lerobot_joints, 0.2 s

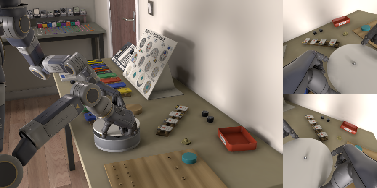R joints 67 24 -93 114 22 -70 38, 433 -67 68, -3 34 -94, 100 10 0, 67, tips 18 -11 123, 17 98 126, 6 44 75, -10 40 66, -22 40 59. L joints 66 41 -109 120 13 -68 72, 417 79 69, 4 -34 -94, -100 -10 0, 68, tips 18 10 123, 17 -102 125, 6 -44 75, -10 -41 66, -21 -40 59. Torso joints 587. Base. Camera 344 -1062 596, 15 92 -36, 99 -17 -2
{"right_j1.pos": 66.7, "right_j2.pos": 24.4, "right_j3.pos": -93.1, "right_j4.pos": 114.3, "right_j5.pos": 21.6, "right_j6.pos": -69.5, "right_j7.pos": 37.5, "right_grip.pos": 69, "right_thumb_x.pos": 18.0, "right_thumb_y.pos": -11.0, "right_thumb_z.pos": 122.5, "right_index_x.pos": 17.5, "right_index_y.pos": 97.6, "right_index_z.pos": 126.1, "right_middle_x.pos": 6.0, "right_middle_y.pos": 43.8, "right_middle_z.pos": 74.6, "right_ring_x.pos": -9.8, "right_ring_y.pos": 40.5, "right_ring_z.pos": 66.0, "right_little_x.pos": -21.5, "right_little_y.pos": 39.6, "right_little_z.pos": 59.0, "left_j1.pos": 66.4, "left_j2.pos": 41.3, "left_j3.pos": -108.6, "left_j4.pos": 119.7, "left_j5.pos": 13.4, "left_j6.pos": -68.1, "left_j7.pos": 71.7, "left_grip.pos": 71, "left_thumb_x.pos": 17.9, "left_thumb_y.pos": 10.0, "left_thumb_z.pos": 122.7, "left_index_x.pos": 17.1, "left_index_y.pos": -101.6, "left_index_z.pos": 125.3, "left_middle_x.pos": 6.2, "left_middle_y.pos": -43.8, "left_middle_z.pos": 74.5, "left_ring_x.pos": -9.9, "left_ring_y.pos": -40.8, "left_ring_z.pos": 66.3, "left_little_x.pos": -21.1, "left_little_y.pos": -39.6, "left_little_z.pos": 59.2, "t1.pos": 587.4, "forward.pos": 0.0, "left.pos": 0.0, "turn_left.pos": 0.0}

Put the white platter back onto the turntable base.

{"right_j1.pos": 66.8, "right_j2.pos": 25.6, "right_j3.pos": -91.4, "right_j4.pos": 115.1, "right_j5.pos": 23.8, "right_j6.pos": -70.8, "right_j7.pos": 36.8, "right_grip.pos": 63, "right_thumb_x.pos": 17.5, "right_thumb_y.pos": -9.5, "right_thumb_z.pos": 123.4, "right_index_x.pos": 18.1, "right_index_y.pos": 91.4, "right_index_z.pos": 127.3, "right_middle_x.pos": 6.0, "right_middle_y.pos": 43.4, "right_middle_z.pos": 74.9, "right_ring_x.pos": -9.8, "right_ring_y.pos": 40.3, "right_ring_z.pos": 65.8, "right_little_x.pos": -21.4, "right_little_y.pos": 39.6, "right_little_z.pos": 58.6, "left_j1.pos": 67.9, "left_j2.pos": 42.7, "left_j3.pos": -108.1, "left_j4.pos": 121.0, "left_j5.pos": 15.6, "left_j6.pos": -68.3, "left_j7.pos": 70.7, "left_grip.pos": 68, "left_thumb_x.pos": 17.4, "left_thumb_y.pos": 9.8, "left_thumb_z.pos": 123.6, "left_index_x.pos": 16.8, "left_index_y.pos": -101.8, "left_index_z.pos": 125.2, "left_middle_x.pos": 6.7, "left_middle_y.pos": -43.7, "left_middle_z.pos": 74.3, "left_ring_x.pos": -9.9, "left_ring_y.pos": -40.7, "left_ring_z.pos": 65.7, "left_little_x.pos": -20.9, "left_little_y.pos": -39.6, "left_little_z.pos": 59.3, "t1.pos": 587.5, "forward.pos": 0.0, "left.pos": -0.1, "turn_left.pos": 0.0}
